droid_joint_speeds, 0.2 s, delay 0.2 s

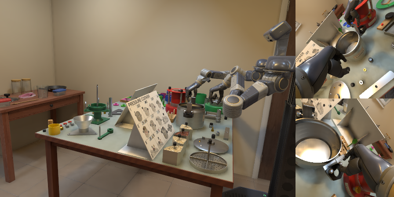R joints 43 83 -86 93 70 -60 23, 556 -115 162, 0 0 -100, 86 51 0, 11, tips 15 28 125, 15 65 126, 6 43 74, -10 40 66, -21 40 59. L joints 38 68 -69 134 49 -103 59, 375 85 207, 3 -1 -100, -96 29 -3, 10, tips 15 -29 124, 16 -65 125, 7 -43 74, -10 -40 66, -22 -39 59. Torso joints 560. Base. Camera 369 1457 493, 32 -92 -21, -94 -33 4

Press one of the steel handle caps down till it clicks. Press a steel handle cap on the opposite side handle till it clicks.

[0.00, 0.00, 0.00, 0.00, 0.00, 0.00, 0.00, 0.89, 0.000, 0.000, 0.000, 0.000, 0.000, 0.000, 0.000, 0.000, 0.000, 0.000, 0.000, 0.000, 0.000, 0.000, 0.000, 0.01, 0.21, 0.05, -0.56, 0.02, 0.13, -0.05, 0.89, 0.000, 0.000, 0.000, 0.000, 0.000, 0.000, 0.000, 0.000, 0.000, 0.000, 0.000, 0.000, 0.000, 0.000, 0.000, -0.002, 0.000, 0.000, 0.00]
